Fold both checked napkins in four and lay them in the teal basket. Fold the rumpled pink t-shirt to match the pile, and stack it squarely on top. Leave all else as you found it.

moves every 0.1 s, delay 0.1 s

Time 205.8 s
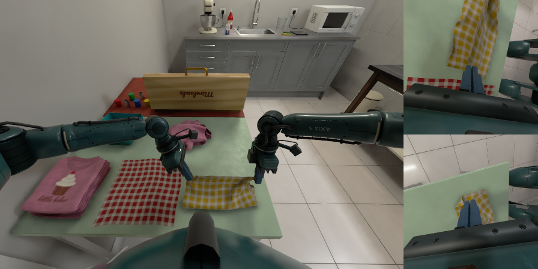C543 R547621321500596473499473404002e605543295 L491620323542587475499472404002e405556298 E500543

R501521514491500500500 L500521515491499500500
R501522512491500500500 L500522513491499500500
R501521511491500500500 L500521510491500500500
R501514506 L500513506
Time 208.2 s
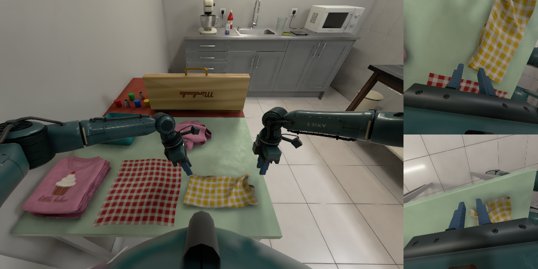C543 R556625335500598482500482402027e605543295 L489626335533593485517478404032e411555301 E500543

R521479508506500500500 L500491494503490509500
R522477508506500500500 L500490492503491509505
R524475509506500500500 L500489490503491509500
R525474510506500500500 L500489489503490509503
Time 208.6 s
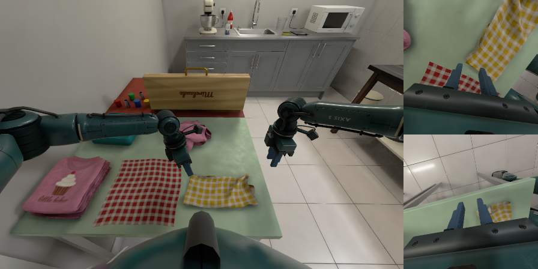C543 R565615339500600491500491400028e611539289 L489622332523597493532486406037e411550302 E500543

R527472510506500500500 L500489486503490509500e507484505
R527472509506500500500e513487484 L501489485503491508500e505483504
R517482506504500499500 L500493490502495505500
R506493502
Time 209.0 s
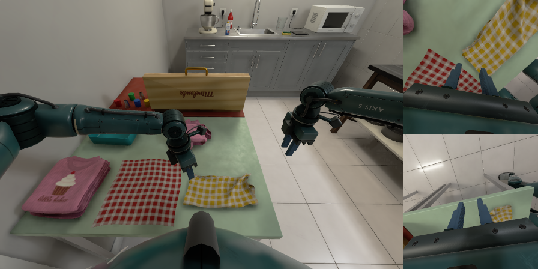C543 R576604343500600500499500400028e618534282 L489617326512599500546495411040e412543304 E500543

hold
L500500500
L501500499500498500500
L501503497499492501500
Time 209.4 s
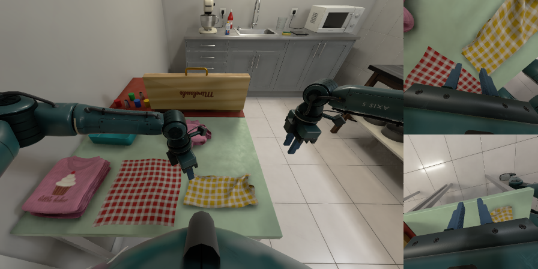C543 R576603343501600500500500400028e618533281 L489617326511599500546495411040e413542304 E500543

L501506494499486501500
L501508493499483501500
L501508493498482501500
L501508493498482501500
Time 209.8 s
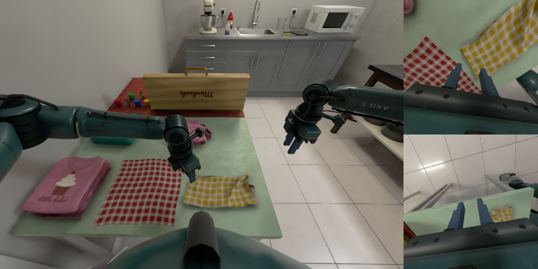C543 R576603343501600500500500400028e618533281 L489619324509600501564495423040e414544304 E500543

L501508494499482501500
L501508494499482502500
L501508495498482502500
L501508496498482501500e504504501
